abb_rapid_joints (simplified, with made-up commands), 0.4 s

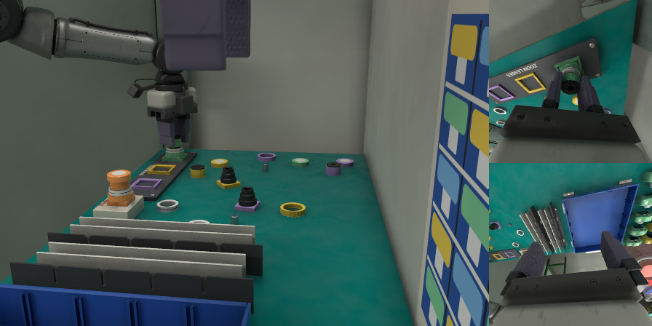R joints 28 46 -50 121 50 -98 57, 386 -230 281, 0 0 -100, 0 -100 0, 94. L joints -28 -4 30 105 11 -79 118, 157 389 54, 0 0 -100, 51 86 0, 29. Torso joints 604. Base. Camera 467 -595 302, -15 95 -29, 99 16 -1
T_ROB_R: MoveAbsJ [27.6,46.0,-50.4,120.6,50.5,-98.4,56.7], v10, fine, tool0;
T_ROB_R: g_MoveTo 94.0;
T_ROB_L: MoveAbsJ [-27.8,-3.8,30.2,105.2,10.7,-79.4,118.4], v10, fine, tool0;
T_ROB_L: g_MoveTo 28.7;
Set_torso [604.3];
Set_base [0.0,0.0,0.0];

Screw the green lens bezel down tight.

T_ROB_R: MoveAbsJ [27.6,45.9,-50.4,120.5,50.4,-98.3,56.7], v10, fine, tool0;
T_ROB_L: MoveAbsJ [-34.5,12.9,14.0,105.0,19.0,-73.8,86.3], v200, fine, tool0;
T_ROB_L: g_MoveTo 22.8;
Set_base [-0.1,-0.1,0.0];
